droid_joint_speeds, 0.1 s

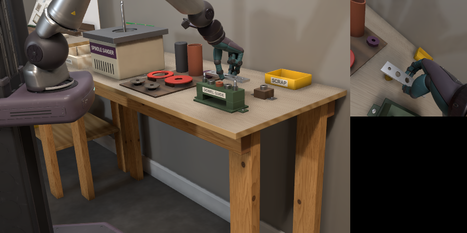R joints 20 40 44 102 -35 16 1, 570 178 63, 0 0 -100, 79 62 0, 29, tips 15 27 124, 24 70 125, 6 70 125, -10 43 56, -22 42 51. Torso joints 559. Base. Camera 411 -1158 421, -1 94 -34, 100 -1 -6

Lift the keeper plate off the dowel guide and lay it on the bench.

[-0.13, 0.08, -0.17, 0.00, -0.04, -0.15, 0.03, 0.86, 0.000, 0.000, 0.000, 0.000, 0.000, 0.000, 0.000, 0.000, 0.000, 0.000, 0.000, 0.000, 0.000, 0.000, 0.000, 0.000, 0.000, 0.000, 0.00]
